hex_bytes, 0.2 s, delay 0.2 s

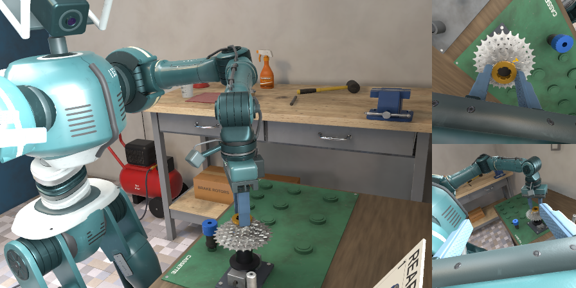R -297 146 554, 73 19 66, 66 6 -75, 110. L 22 385 672, 0 100 -1, -12 1 99, 38. Base. Camera 536, -3 33 94, 100 7 0

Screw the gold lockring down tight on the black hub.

8008008008008008000008018008007FD7E8D7CFFA800800800
